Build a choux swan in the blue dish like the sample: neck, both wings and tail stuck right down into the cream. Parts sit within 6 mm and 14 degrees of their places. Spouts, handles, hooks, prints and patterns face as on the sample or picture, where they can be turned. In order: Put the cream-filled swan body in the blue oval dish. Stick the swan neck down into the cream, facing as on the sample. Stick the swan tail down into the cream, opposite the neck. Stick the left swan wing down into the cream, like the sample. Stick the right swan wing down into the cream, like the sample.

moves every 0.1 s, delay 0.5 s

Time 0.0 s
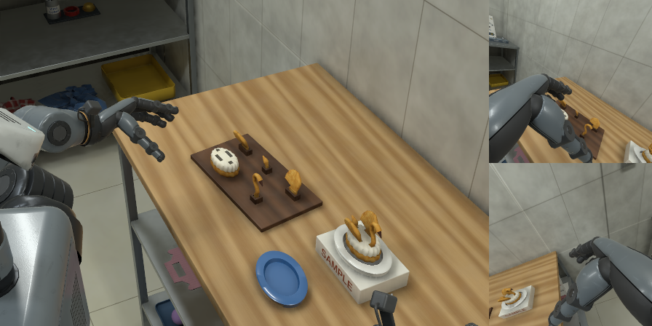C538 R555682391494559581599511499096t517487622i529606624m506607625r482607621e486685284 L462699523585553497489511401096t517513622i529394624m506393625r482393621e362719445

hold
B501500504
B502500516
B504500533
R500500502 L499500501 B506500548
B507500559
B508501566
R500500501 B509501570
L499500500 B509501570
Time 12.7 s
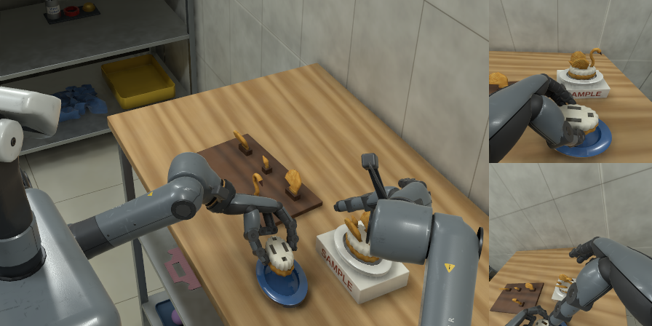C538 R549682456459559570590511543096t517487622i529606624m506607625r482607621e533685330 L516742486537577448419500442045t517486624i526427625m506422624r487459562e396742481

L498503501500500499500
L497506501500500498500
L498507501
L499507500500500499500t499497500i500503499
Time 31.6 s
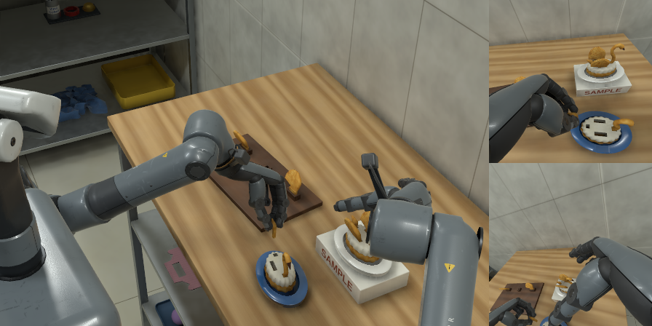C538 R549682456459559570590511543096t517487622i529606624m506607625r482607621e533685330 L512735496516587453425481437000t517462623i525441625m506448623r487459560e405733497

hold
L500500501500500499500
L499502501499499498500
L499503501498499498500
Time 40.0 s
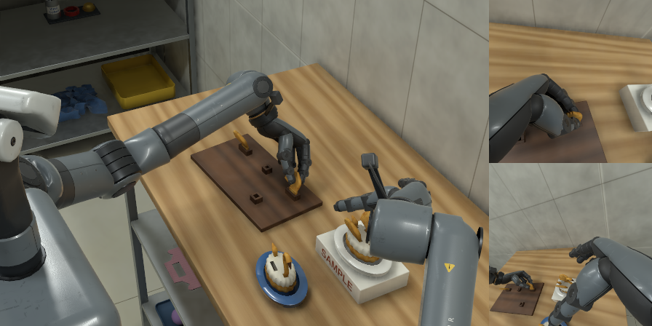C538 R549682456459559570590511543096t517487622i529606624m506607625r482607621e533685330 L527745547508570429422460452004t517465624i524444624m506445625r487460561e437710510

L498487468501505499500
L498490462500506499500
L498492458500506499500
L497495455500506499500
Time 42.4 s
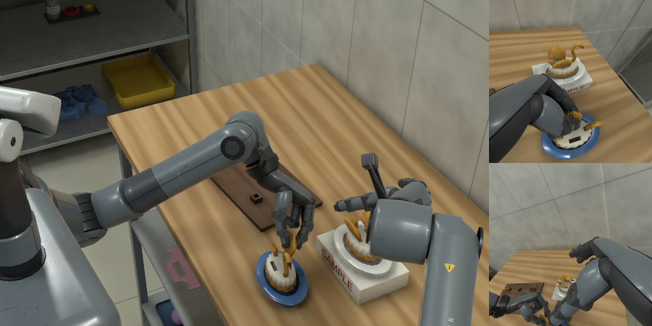C538 R549682456459559570590511543096t517487622i529606624m506607625r482607621e533685330 L521736488495574433408470474004t517466624i524444624m506446624r487459560e420732498

L500506500
L500506500
L500506500
L499506500
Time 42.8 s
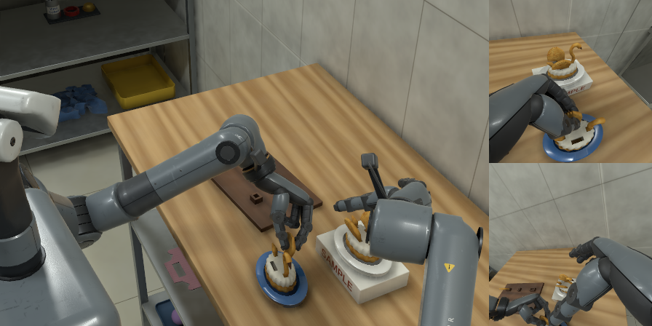C538 R548682456459559570590511543096t517487622i529606624m506607625r482607621e533685330 L521737488497576435406475475004t517466624i524444624m506446624r487459560e418733497

L499507500t499494499
L500507500
L500506500
hold
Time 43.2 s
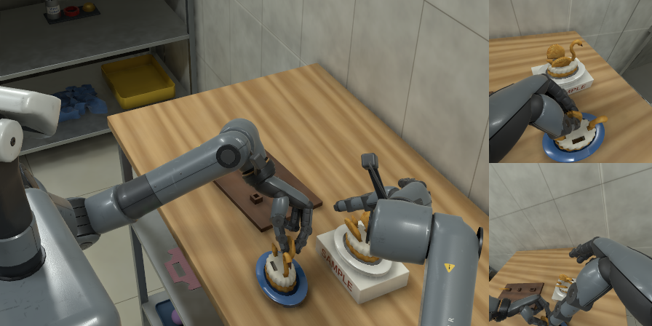C538 R548682456459559570590511543096t517487622i529606624m506607625r482607621e533685330 L521740488497576435406475475004t518465624i524444624m506446624r487459560e417733496

hold
Lt499495499
L500500500t500498500i500501500m500501500
L500499500t500501500i500499500m500499500
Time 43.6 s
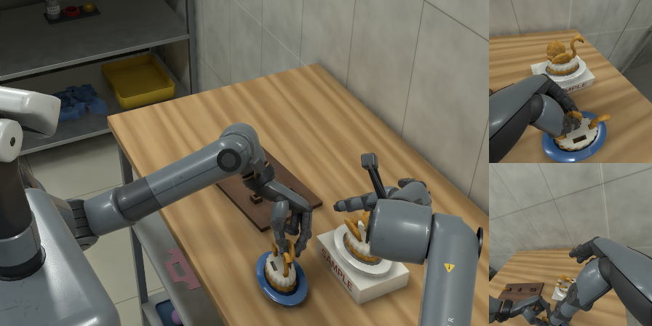C538 R548682456459559570590511543096t517487622i529606624m506607625r482607621e533685330 L521742488497576435406475475003t517465624i524444624m506446624r487459560e417734496

L500498500i500499500
Lt500502500i500498500m500498500
L500498500t500502500i500498500m500498500
L499497501t500504500i500496500m500496500
L499496503t500508500i501491500m500489500r500501503
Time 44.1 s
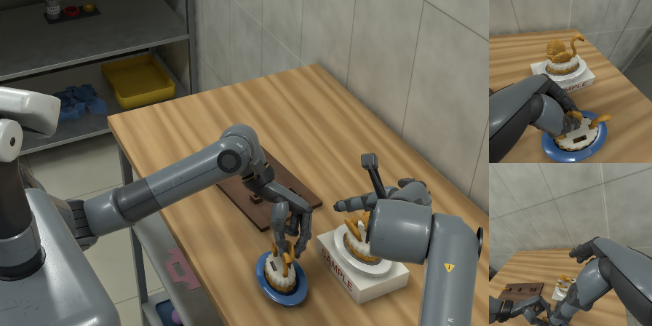C538 R548682456459559570590511543096t517487622i529606624m506607625r482607621e533685330 L521742488497576435406475475005t517466624i524444625m506446625r487459560e417734496

L499493510t500512499i501486500m500484500r500501505
L498490518501499499500t500511499i501486500m500485500r500501505
L495489526502499498500r500500504
L492489532502499496500
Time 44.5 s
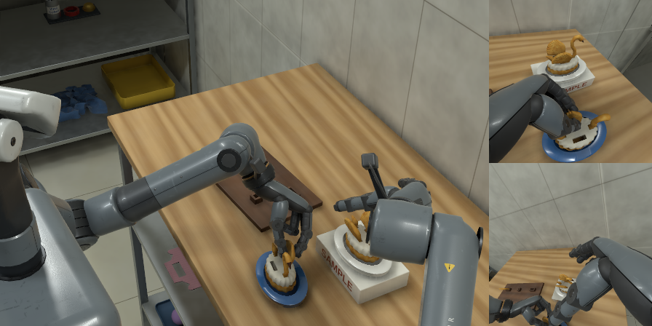C538 R549682456459559570590511543096t517487622i529606624m506607625r482607621e533685330 L521741489497576435406475475010t517469624i525441625m506443625r487459560e417734496

L490490537503498495500t500501500
L488493539504497494500
L486494541504497494500
L484495541504497494500
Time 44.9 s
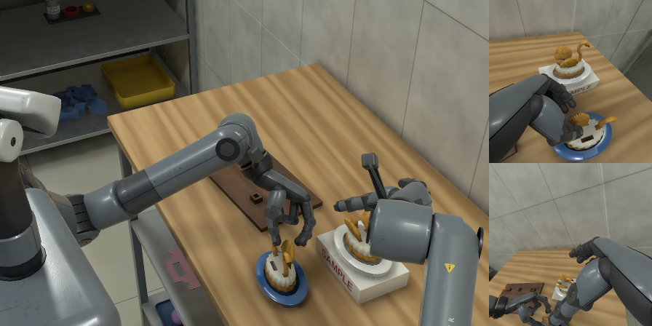C538 R549682456459559570590511543096t517487622i529606624m506607625r482607621e533685330 L520737496499577436406477474038t517481623i526426625m506426625r487460565e417731499

L484495543505497493500
L483497544505496492500
L482498546505496492500
L481498547505496492500
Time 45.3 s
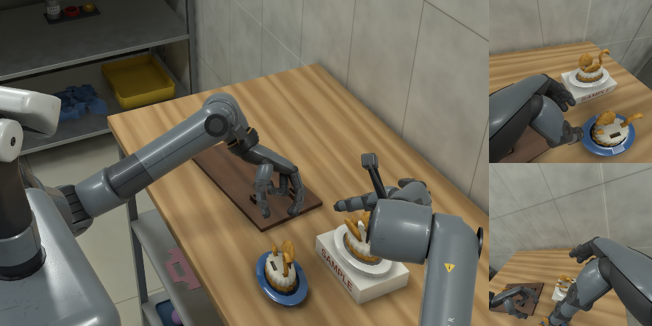C538 R549682456459559570590511543096t517487622i529606624m506607625r482607621e533685330 L515734513508580440406486469040t517482623i526425625m506425625r487460566e412729502

L480497547506496491500
L480498548506496491500
L480499548506496491500
L481500548506496491500
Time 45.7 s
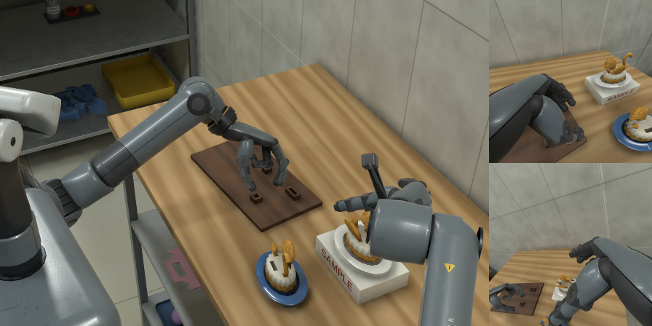C538 R549682456459559570590511543096t517487622i529606624m506607625r482607621e533685330 L508733533521582447407500464040t517482623i526425625m506425625r487460566e406728503

L481500546506496491500
L482500544505496491500
L483502543505496492500
L484503542506496492500
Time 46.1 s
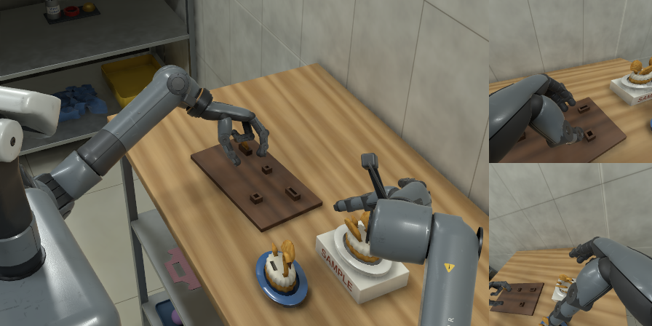C538 R548682456459559570590511543096t517487622i529606624m506607625r482607621e533685330 L500732555535582455410516459040t517482623i526425625m506425625r487460566e403726505

L486505538505496493500
L489506532504496494500
L494507521503497495500
L499508510502499497500
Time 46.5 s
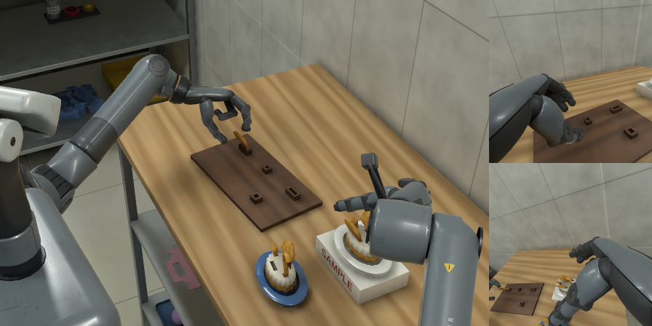C538 R548682456459559570590511543096t517487622i529606624m506607625r482607621e533685330 L492732578550580465417533456040t517482623i526425625m506425625r487460566e405722508

L501505503
L501501501
hold
hold
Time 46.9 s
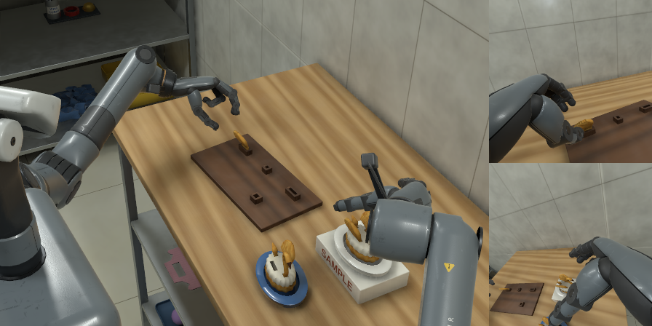C538 R548682456459559570590511543096t517487622i529606624m506607625r482607621e533685330 L488734590558577472422542454040t517482623i526425625m506425625r487460566e409717512

L504505496500499500500t500497500i500503500m500503500
L508510493499498499500t500495500i500505500m500505500
L511512491498499499500m500505500
L512510491t500496500i500505500m500505500
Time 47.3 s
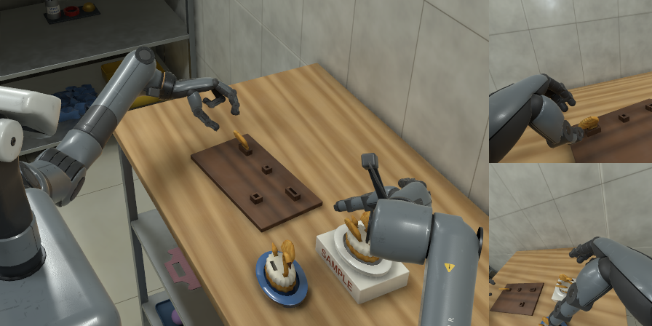C538 R549682456459559570590511543096t517487622i529606624m506607625r482607621e533685330 L488736591558576472422543454040t517482623i526425625m506425625r487460566e410717512

L511511491499499500500t500496500i500505500m500505500
L510510492i500505500m500505500
L509508493500500500500t500496500i500505500m500505500
L507506494t500496500i500505500m500505500
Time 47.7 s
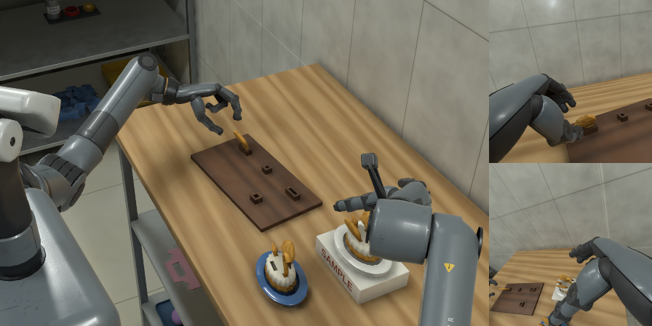C538 R548682456459559570590511543096t517487622i529606624m506607625r482607621e533685330 L491739588560575472423543452032t517478623i526429625m506429625r487460566e410720510

Lt500496500i500505500m500505500
L501501499t500496500i500505500m500505500
L500499500t500496500i500505500m500505500
Lt500496500i500505500m500505500
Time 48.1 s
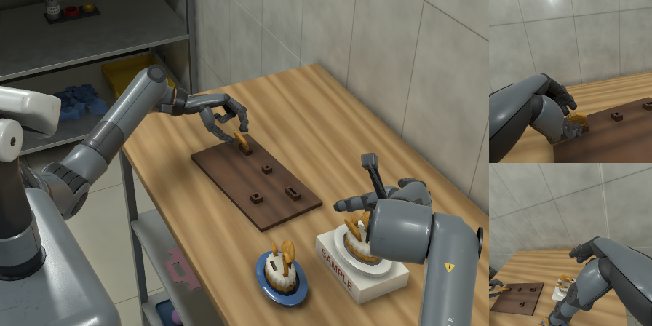C538 R548682456459559570590511543096t517487622i529606624m506607625r482607621e533685330 L496744584560575472424543452021t517473623i525436625m506436625r487460566e411723508

Lt500496500i499505500m500505500
Lt500496500i499506500m500501500
Lt500496500i500501499
Lt500499500i500502499m500502499
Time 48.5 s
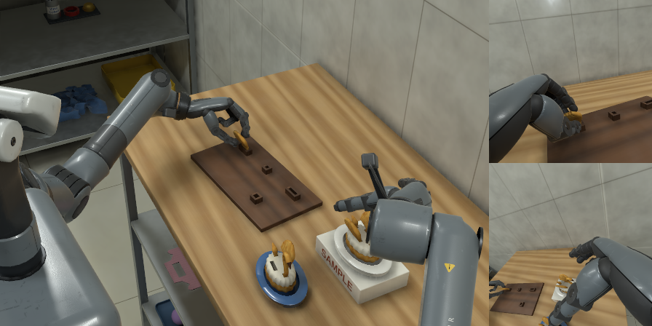C538 R548682456459559570590511543096t517487622i529606624m506607625r482607621e533685330 L497744584560575472424543452012t517469623i525441625m506441625r487460566e412723507

Lt500496498i500504498m500505498r500500499
Li500506499r500500497
L500499500t500496499
L499491500i500504499r500500497
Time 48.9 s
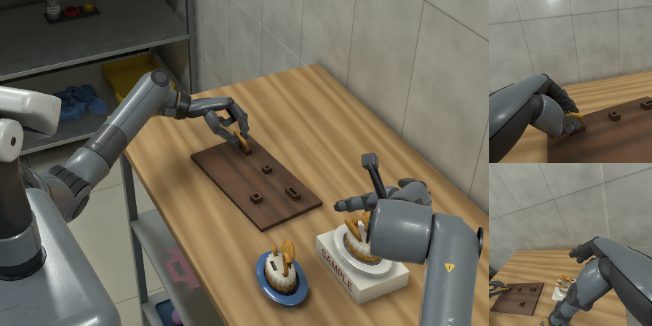C538 R549682456459559570590511543096t517487622i529606624m506607625r482607621e533685330 L497744584560575472424543452005t517466624i524444625m506443625r487460566e412723507

L500483498t501495499r500500497
L501480491500501500500t501494498i500502499m500502499
L502481482
L502484473500502501500i500503499r500499498
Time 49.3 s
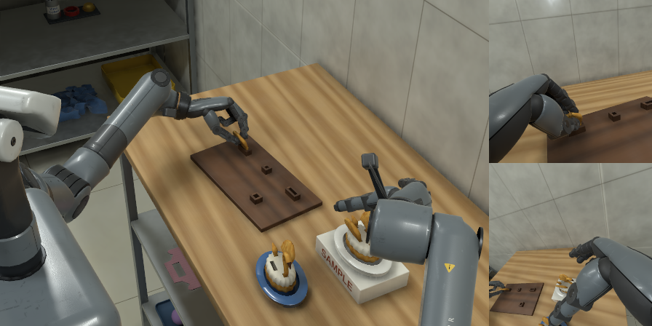C538 R549682456459559570590511543096t517487622i529606624m506607625r482607621e533685330 L497744584560575472424543452004t517466623i524445625m506445625r487460564e412723507

L503488468500503501500
L503491464499504501500
L504492461499504501500
L504493459499503501500
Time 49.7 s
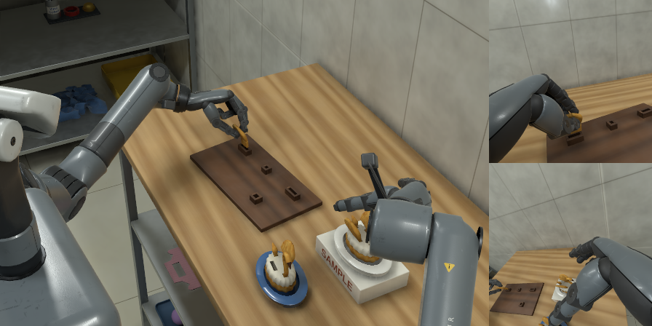C538 R549682456459559570590511543096t517487622i529606624m506607625r482607621e533685330 L497735578559575471423542452004t517465623i524445625m506445625r487460561e409725506

L504494457499504501500
L504495455499504501500
L504496453499504501500
L504495452499504501500
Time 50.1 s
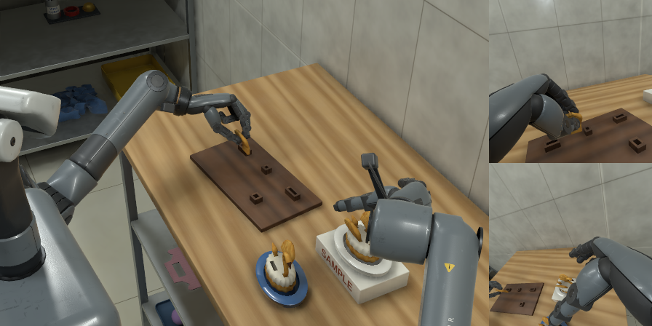C538 R549682456459559570590511543096t517487622i529606624m506607625r482607621e533685330 L499731562556576468420541456004t517465623i524445625m506445625r487459560e403731500

L505496451499505501500
L505497451499505502500
L505498451499504502500
L506498452499504501500
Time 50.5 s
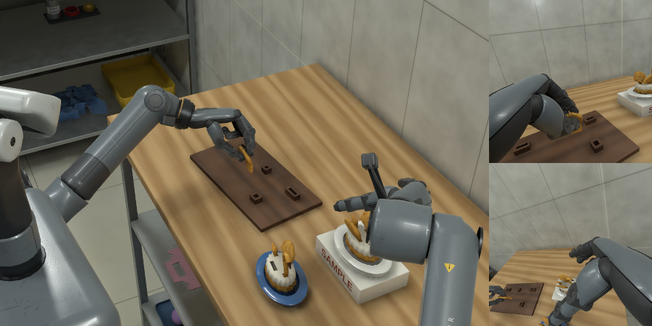C538 R549682456459559570590511543096t517487622i529606624m506607625r482607621e533685330 L500729544554577465417539459004t517465623i524445625m506445625r487459560e397736492

L506499454499505501500
L506500455499504501500
L506501457499504501500e500507485
L507503460499504501500
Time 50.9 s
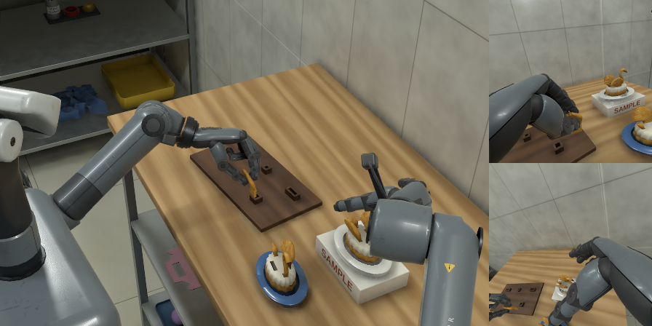C538 R549682456459559570590511543096t517487622i529606624m506607625r482607621e533685330 L502728522549578461414537464004t517465623i524445625m506445625r487459560e393740485

L508505462499503501500
L509508467500503501500
L510511473
L508512483500502500500
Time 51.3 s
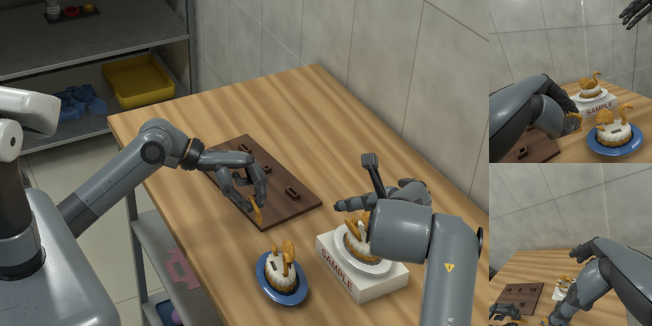C538 R548682456459559570590511543096t517487622i529606624m506607625r482607621e533685330 L504728502546578457412535469004t517465623i524445625m506445625r487459560e391742479

L506510492500501500500
L504506497
hold
hold
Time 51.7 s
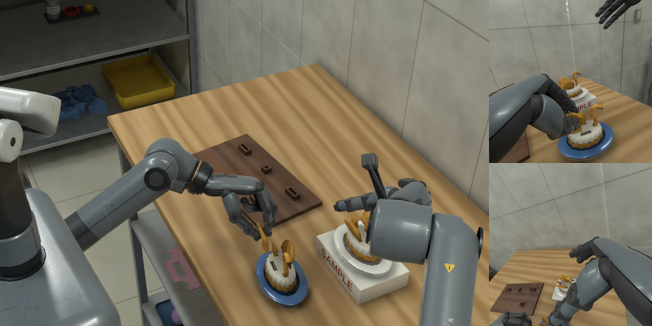C538 R549682456459559570590511543096t517487622i529606624m506607625r482607621e533685330 L509732486543578455410534473004t517465623i524445625m506445625r487459560e392744474

hold
L500500500499500499500
L500501501499500497500
L499502501499500496500
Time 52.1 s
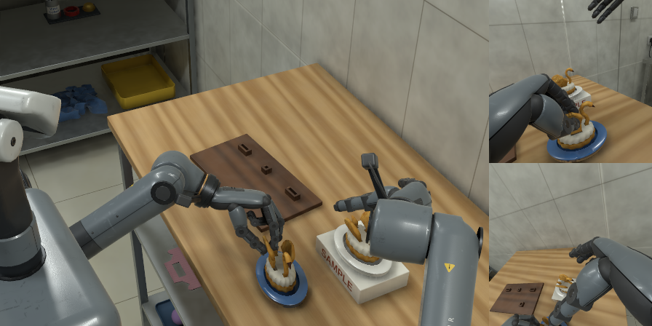C538 R549682456459559570590511543096t517487622i529606624m506607625r482607621e533685330 L510734485543579455410534473004t517465623i524445625m506445625r487459560e392745473

L499503501499499496500
L500504501499499497500
L500505500
L500506500
L500506499
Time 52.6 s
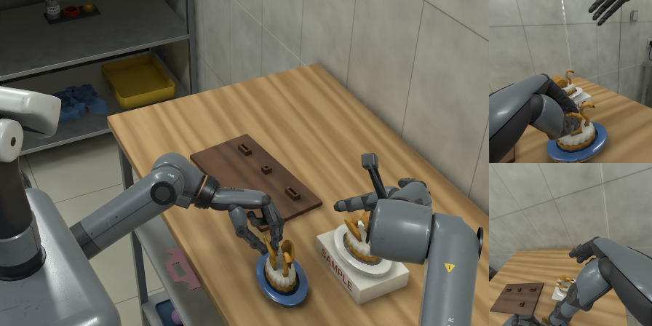C538 R549682456459559570590511543096t517487622i529606624m506607625r482607621e533685330 L510734485545576454411537473004t517465623i524445625m506445625r487459560e391745472

L500506499
L500506500
L500506500
L500506500
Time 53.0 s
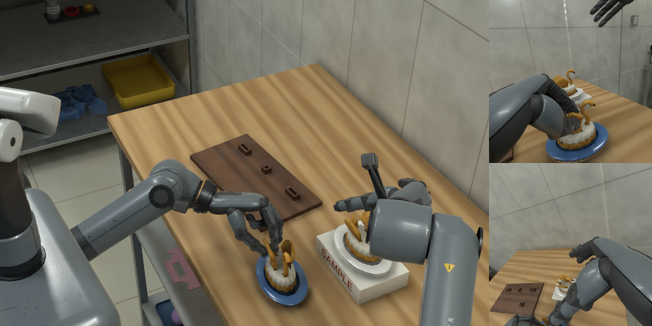C538 R549682456459559570590511543096t517487622i529606624m506607625r482607621e533685330 L510736485548575454412539472004t517465623i524445625m506445625r487459560e390745470

L500507500
L500506500
hold
L500500500
